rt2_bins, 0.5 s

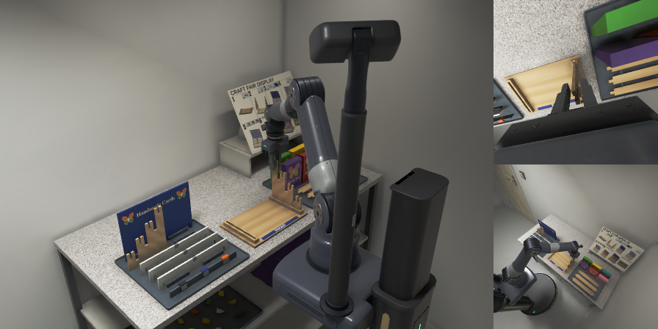R 536 -265 972, 0 0 -100, 0 -100 0, 24. Base. Camera -537 931 1821, 64 -62 -46, -70 -71 -2

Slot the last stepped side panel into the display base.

0 128 130 163 128 128 124 200 128 128 128
